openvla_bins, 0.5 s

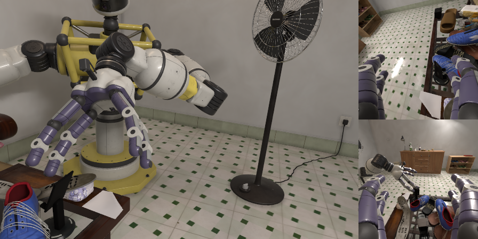R -567 -137 539, 95 25 -17, -24 28 -93, 202, tips 29 -117 235, 29 116 235, -29 116 235, -29 -116 235. L -192 83 557, -2 83 -56, -97 12 21, 202, tips 29 117 235, 29 -117 235, -29 -117 235, -29 117 234. Camera 457, 7 -95 -30

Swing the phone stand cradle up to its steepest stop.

128 128 128 128 128 128 255 128 128 128 128 128 128 128 128 128 128 128 128 123 67 171 128 128 128 255 128 128 128 128 128 128 128 128 128 128 127 128
